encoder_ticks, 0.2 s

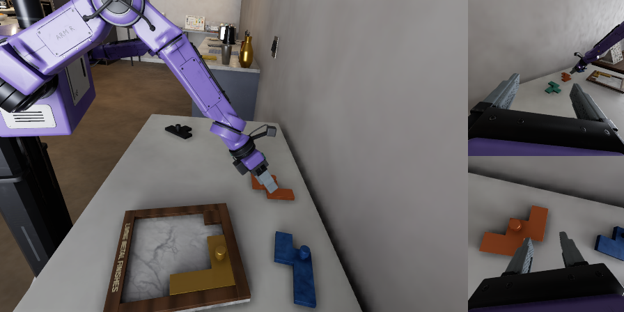R joints 131 1 -9 94 73 0 94, 649 -345 62, 58 -16 -80, 6 -97 24, 50. L joints 138 111 48 128 -28 -39 122, 474 267 288, 63 -78 -7, -78 -61 -15, 94. Torso joints 745. Base. Camera 373 -857 482, 27 82 -51, 96 -26 9
3534,2060,1941,3119,2883,2046,3115,50,3618,3311,2594,3505,1728,1609,3431,94,745,0,0,2048

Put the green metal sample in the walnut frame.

3488,2059,2051,3045,2947,2125,2863,50,3619,3311,2593,3505,1729,1609,3430,94,746,0,0,2048
